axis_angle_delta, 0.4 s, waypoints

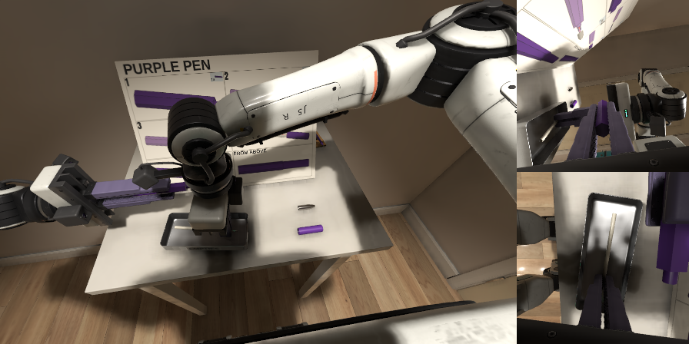R 338 33 25, 0 0 -100, 99 -14 0, 5. L 380 127 131, 0 -100 0, 0 0 100, 15. Base. Head -8 50. Camera 146 -11 433, 64 -9 -77, -14 -99 0

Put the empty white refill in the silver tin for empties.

right position: 0.0 0.0 -0.7; gripper: 1.7
left position: 0.0 0.0 0.0; gripper: 0.8
